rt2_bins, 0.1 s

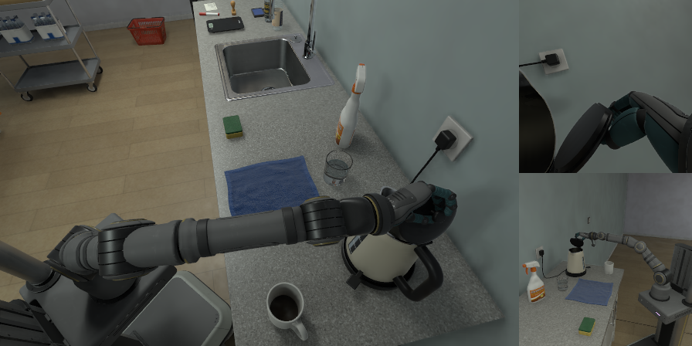R 483 -575 291, 37 -70 -61, 71 -21 67, 11, tips 14 28 104, 17 49 104, 3 54 105. Camera 131 -477 700, 48 39 -78, 60 -80 -4

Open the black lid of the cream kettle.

0 125 125 128 140 119 128 255 128 128 128 128 128 128 128 128 128
